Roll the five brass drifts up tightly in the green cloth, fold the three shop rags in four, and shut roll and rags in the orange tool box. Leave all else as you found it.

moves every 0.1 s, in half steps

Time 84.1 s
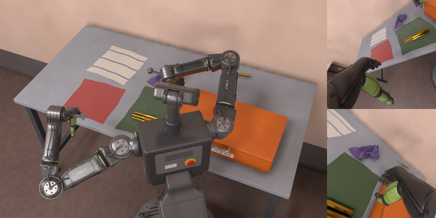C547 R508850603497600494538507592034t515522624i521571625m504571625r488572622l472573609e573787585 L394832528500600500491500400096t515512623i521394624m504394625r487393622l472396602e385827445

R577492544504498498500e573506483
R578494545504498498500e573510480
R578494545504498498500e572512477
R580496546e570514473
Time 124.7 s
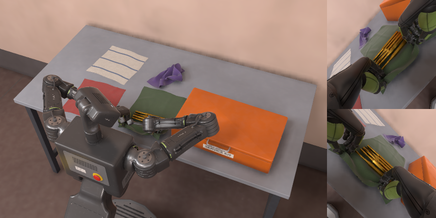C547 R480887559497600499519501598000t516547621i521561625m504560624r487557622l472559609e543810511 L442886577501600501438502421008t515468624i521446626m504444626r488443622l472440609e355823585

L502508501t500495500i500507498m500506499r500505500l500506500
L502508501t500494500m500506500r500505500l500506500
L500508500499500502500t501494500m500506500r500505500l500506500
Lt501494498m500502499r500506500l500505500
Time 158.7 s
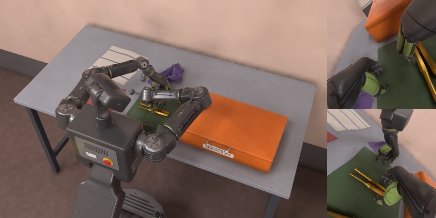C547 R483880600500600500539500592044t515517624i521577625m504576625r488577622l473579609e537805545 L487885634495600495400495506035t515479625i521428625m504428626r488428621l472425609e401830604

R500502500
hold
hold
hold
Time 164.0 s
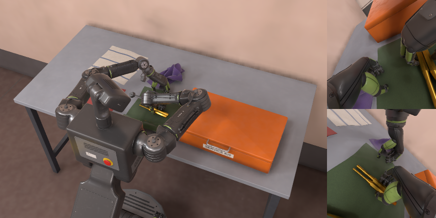C547 R483886600500600500539500592027t517527624i521570625m503568625r488565621l472566609e536810546 L487885634495600495400495506036t515479625i521428625m504428625r488428621l472425609e401830604

R500494500
R501490498r500499500e501490498
R501490498e497490500
R500490500i499493498r500499500l500499500e501490498
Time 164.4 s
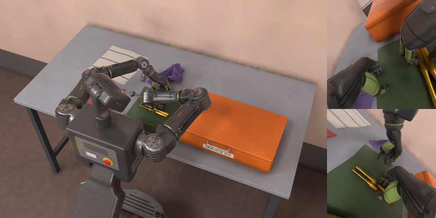C547 R483884600500600500539500592018t516533622i521566625m504565625r487564621l472566609e536808545 L487885634495600495400495506036t515479625i521428625m504428625r488428621l472425609e401830604

R500492497t500504499i499496499m501495499l500498500
R500494497t500499500i500501500m501498500 Lm499495502
R501496498t500496502
hold
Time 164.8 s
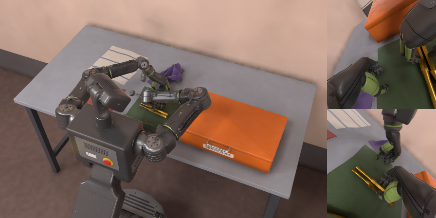C547 R483883600500600500539500592016t516533623i521566624m504563624r487564621l472564609e536807545 L487885634495600495400495506036t515479625i521428625m504428625r488428621l472425609e401830604

Rt500500501i500500501m500499500l500499500 L500498497500500500500
R498498499t500503499i500498500m500498500l500498500
Rt500505499i500497500m500497500
Rt500501500i500499500
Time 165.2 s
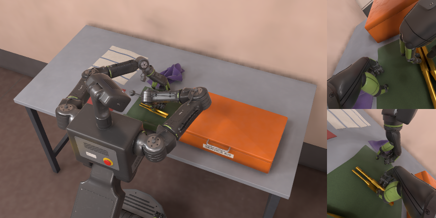C547 R483883600500600500539500592011t516536622i521564624m504561624r487564621l472562609e536807545 L487885634495600495400496506036t515479625i521428625m504427626r488428621l472425609e400830604

Lm500497501
hold
Rt500502500i500498500m500498500l500498500 L500500500
Rt500504499i500497499 Lm500498501
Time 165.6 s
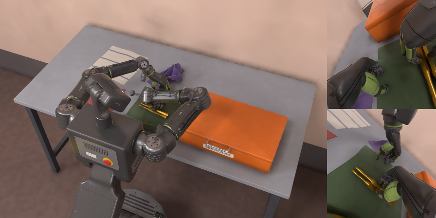C547 R483883600500600500539500592010t516536623i521563625m504559624r487564621l472561609e536807545 L487885634495600495400496506036t515479625i521428625m504427626r488428621l472425609e401830604

Rt500505499i500496499m500498500
Rt500506498i500496499m500498499l500498500 Lm499498501
Rt500506499m500498500
Rt500506498i500497500m500497500 Lm499498500
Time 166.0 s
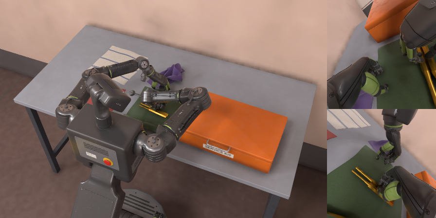C547 R483883600500600500539500592000t516543621i521559624m505556624r487564621l472559609e536807545 L487885634495600495400496506036t515479625i521428625m504427626r488428621l472425609e401830604

Rt500505499i500497500r500499500l501499500 L498500499
Rt501505498i500496499m500498500l501498500 Lm500499500
Rt501505498i500496499m500498500
Rt501505498m500498500r500499500l500498500
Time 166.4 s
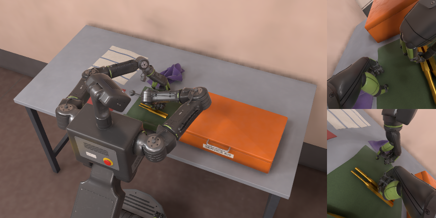C547 R483883600500600500539500592000t516546620i521557624m505553624r488563621l473557609e536807545 L487885634495600495400496506036t515479625i521428625m504427625r488428621l472425609e401830604

R500498497t500501500i500499500m500501501r500501500l499501500
R501494496t499490502i500505501m499508501r500504500l499507500
R501490496t499481504i500511502m500510501r500507500l500513500 Lm499500500
R499486494t499480503i500512501m500514501l501510500
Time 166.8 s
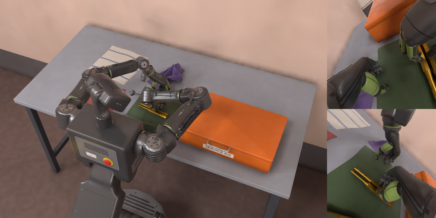C547 R483882600500600500539500592008t515538622i521561625m504560624r487566621l472563610e537806545 L487885634495600495400496506036t515479625i521428625m504427625r488428621l472425609e401830604

R496488492m500510501l501509500
R497492490i500503500 Lm500500501
R496494488
R496494485
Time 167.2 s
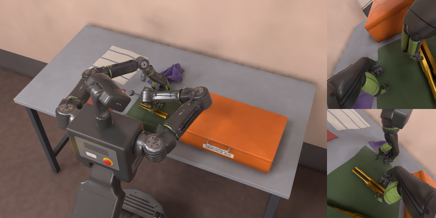C547 R482880598500600500539500592030t515525624i521569625m504569625r487569621l473572610e537805544 L487885634495600495400496506035t515479625i521428625m504428626r488428621l472425609e401830604

R496496485
R496496485
R498498489
R497502493
